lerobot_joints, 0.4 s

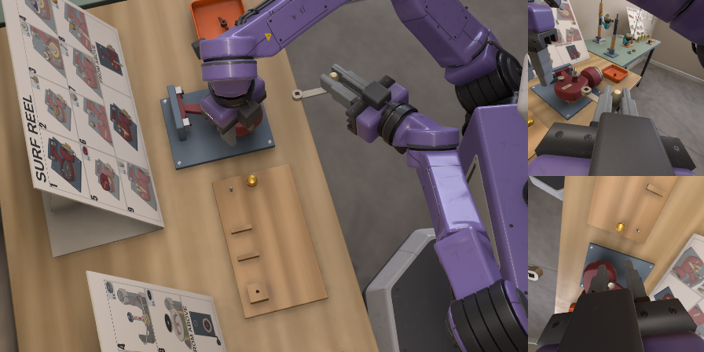R joints 139 30 62 79 87 123 48, 514 -172 112, 0 0 -100, 77 64 0, 30. L joints 151 3 78 118 -124 -50 132, 350 -232 146, 63 -75 -17, -77 -64 0, 16. Torso joints 465. Base. Camera 491 477 1321, -1 -42 -91, -100 8 -3
{"right_j1.pos": 138.9, "right_j2.pos": 30.4, "right_j3.pos": 62.1, "right_j4.pos": 78.8, "right_j5.pos": 87.2, "right_j6.pos": 123.1, "right_j7.pos": 48.4, "right_grip.pos": 31, "left_j1.pos": 151.3, "left_j2.pos": 3.5, "left_j3.pos": 77.8, "left_j4.pos": 117.8, "left_j5.pos": -124.1, "left_j6.pos": -50.4, "left_j7.pos": 132.2, "left_grip.pos": 18, "t1.pos": 464.7, "forward.pos": 0.0, "left.pos": 0.0, "turn_left.pos": 0.0}

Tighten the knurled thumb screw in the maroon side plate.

{"right_j1.pos": 135.0, "right_j2.pos": 29.9, "right_j3.pos": 65.8, "right_j4.pos": 85.7, "right_j5.pos": 89.2, "right_j6.pos": 116.0, "right_j7.pos": 13.7, "right_grip.pos": 31, "left_j1.pos": 151.3, "left_j2.pos": 3.5, "left_j3.pos": 77.8, "left_j4.pos": 117.9, "left_j5.pos": -124.2, "left_j6.pos": -50.4, "left_j7.pos": 132.2, "left_grip.pos": 0, "t1.pos": 464.7, "forward.pos": 0.0, "left.pos": 0.0, "turn_left.pos": 0.0}
